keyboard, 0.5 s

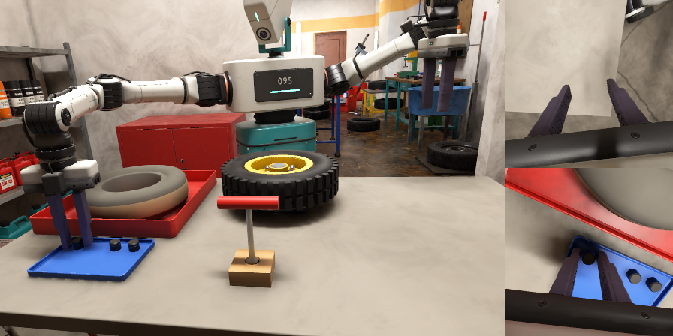R -392 325 621, 0 100 0, 99 0 11, 31. L 464 119 856, 0 100 0, -5 0 100, 62. Base. Camera 1197, -2 29 96, 100 6 0

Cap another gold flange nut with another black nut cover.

R> f1 x17
